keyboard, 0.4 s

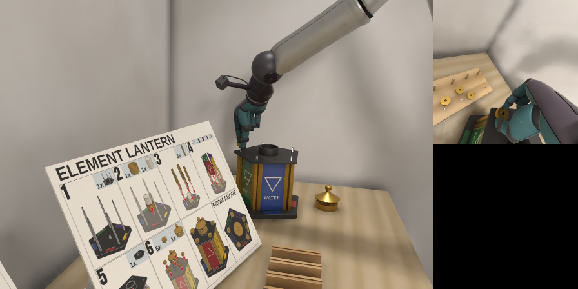R 77 279 1065, 0 100 0, -25 0 97, 9, tips 18 30 124, 15 63 125, 7 45 63, -11 43 56, -22 42 51. Base. Camera 1255, 1 26 97, 100 -3 0

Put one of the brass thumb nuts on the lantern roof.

> f6 s1 x9 thumb 0 -1 1
